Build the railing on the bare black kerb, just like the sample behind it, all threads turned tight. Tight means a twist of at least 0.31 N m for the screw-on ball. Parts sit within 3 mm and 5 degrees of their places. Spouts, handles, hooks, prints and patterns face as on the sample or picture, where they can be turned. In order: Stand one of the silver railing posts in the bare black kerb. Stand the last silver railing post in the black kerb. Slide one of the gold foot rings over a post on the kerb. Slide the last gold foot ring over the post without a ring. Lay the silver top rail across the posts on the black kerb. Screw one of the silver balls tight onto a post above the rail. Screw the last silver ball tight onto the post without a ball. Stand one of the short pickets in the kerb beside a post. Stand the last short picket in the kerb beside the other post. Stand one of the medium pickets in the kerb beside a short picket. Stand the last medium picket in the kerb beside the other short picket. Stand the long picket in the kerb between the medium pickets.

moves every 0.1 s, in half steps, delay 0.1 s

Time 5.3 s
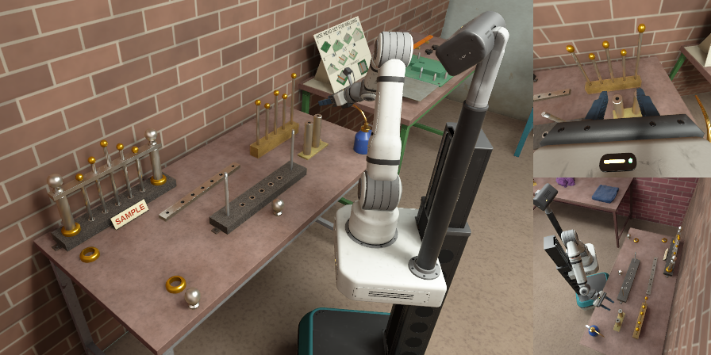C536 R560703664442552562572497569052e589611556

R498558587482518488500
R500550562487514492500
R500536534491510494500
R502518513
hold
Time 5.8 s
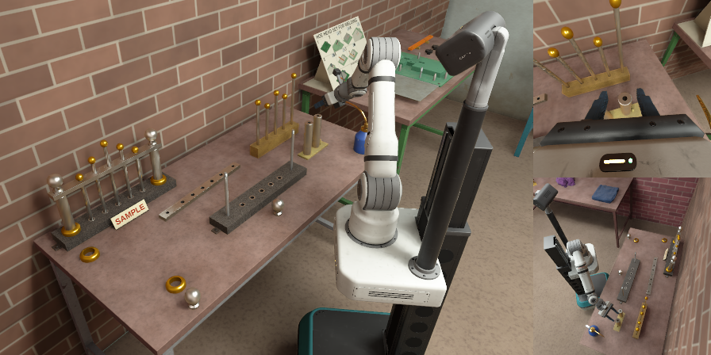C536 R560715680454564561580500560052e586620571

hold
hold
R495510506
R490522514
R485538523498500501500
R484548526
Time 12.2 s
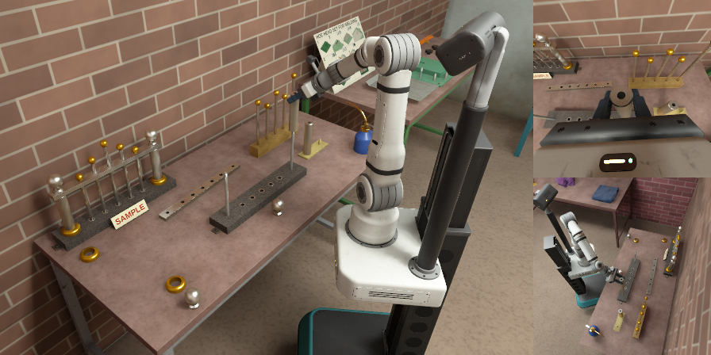C536 R525685629438564544558500581035e582603525

R502510499
R502512499
R500512500
R500512500
R500510500
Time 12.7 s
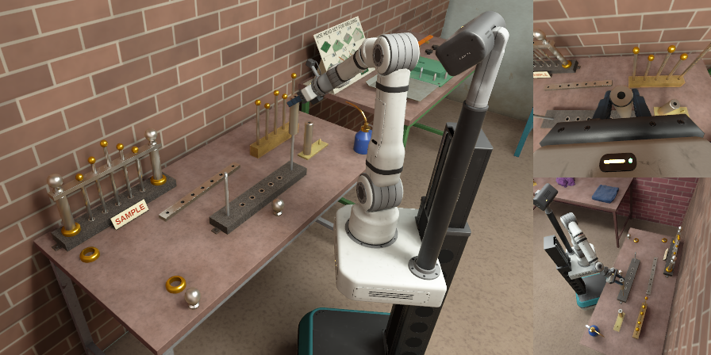C536 R525688629438564544558500581035e582603526

R502510499
hold
hold
R500498500
hold
R500502500
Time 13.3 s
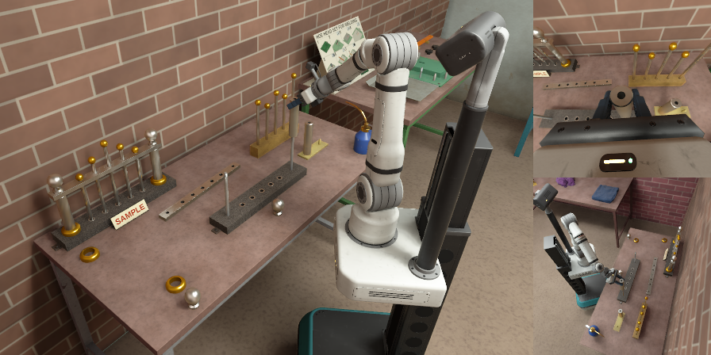C536 R525690629438564544558500581035e582603527

R500516500
R500532500
R500552500
R500566500
R500572500
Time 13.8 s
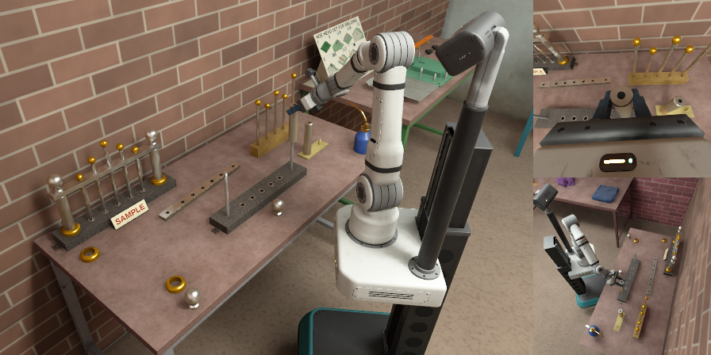C536 R525698629438564544558500581035e581604531

R500572500
R502570499
R499572498
R500572500
R500570497
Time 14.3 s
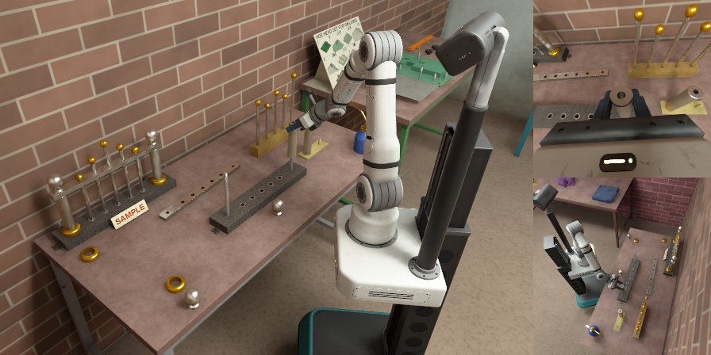C536 R525717629438564544558500581035e577607545

R500564500
R500552500
R500536500
R502520499
R500508497
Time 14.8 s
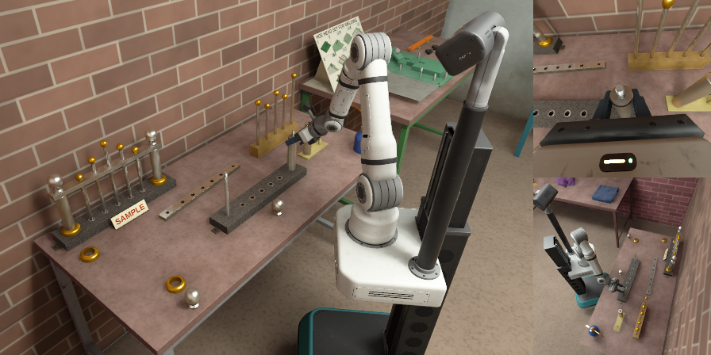C536 R525731629438564544558500581035e574613558

hold
hold
R498500501500500500518
hold
hold
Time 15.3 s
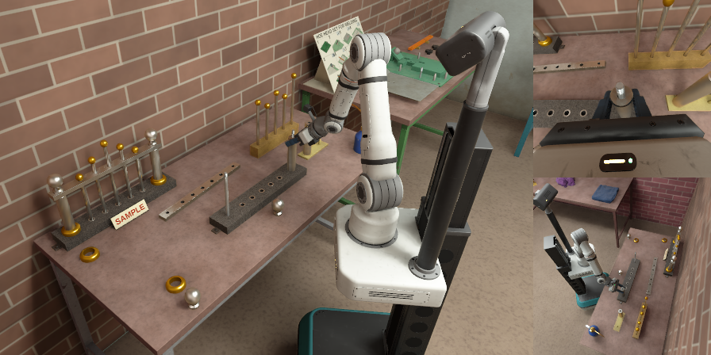C536 R525731629438564544558500581040e574613558

R500500500
hold
hold
R500488500
R501470502500502500500
R502442503500504500500
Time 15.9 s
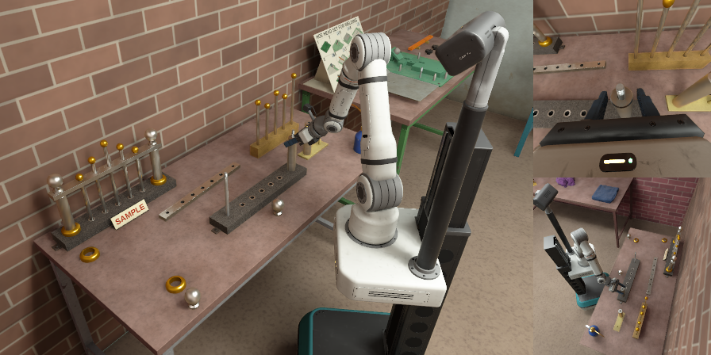C536 R525730629438564544558500581053e574613558

R505420507500508500500
R511408522499510498500
R520412538499510498500
R530436562500510500500
R537466579500510500500
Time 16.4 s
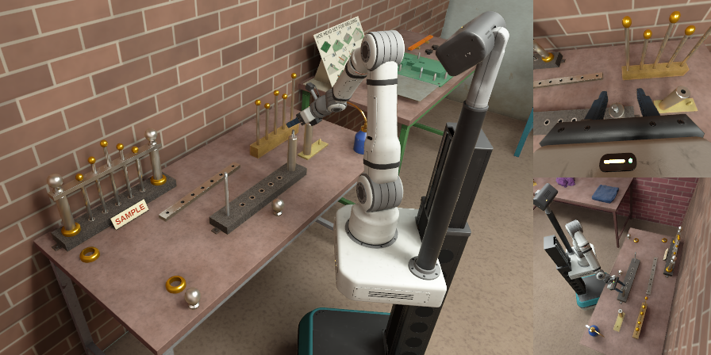C536 R528710635441565549564500577053e578607543

R542500590500510500500
R545522593500510500500
R545538591500512500500
R543544587500512500500
R540548580500510500500
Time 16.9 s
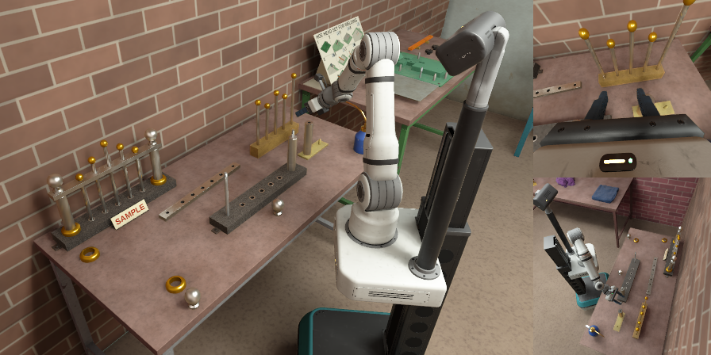C536 R539713657446565553571501571053e579611556

R535548569502510499500
R524542547502508499500
R512530523
R504516509500502500500
hold
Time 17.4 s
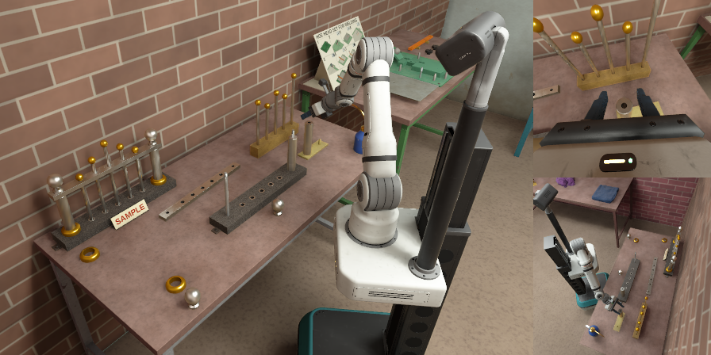C536 R545723670449565557575500567053e581620571

hold
hold
hold
R500508500
R502520499
R500538497
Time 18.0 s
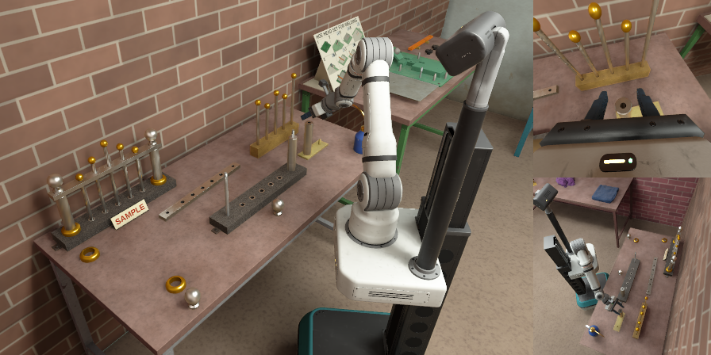C536 R545724670450565557575500566053e580620572

R500548497
R500550500
R500544500
R500530500
R499518498
